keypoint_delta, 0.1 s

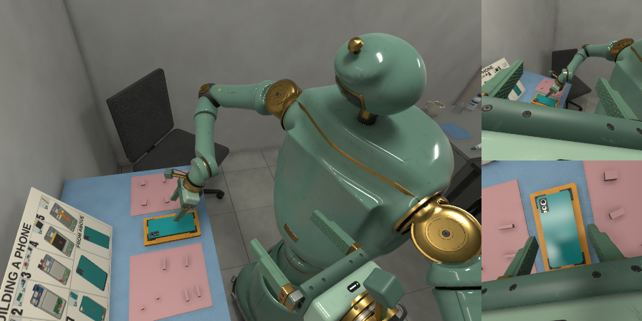R -155 793 558, -47 87 -12, -26 -1 97, 75. L 104 351 212, -53 9 84, 85 10 52, 110. Base. Camera 898, 6 70 71, 100 -9 0

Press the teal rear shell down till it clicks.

R515480512504498475492499521 L500500500
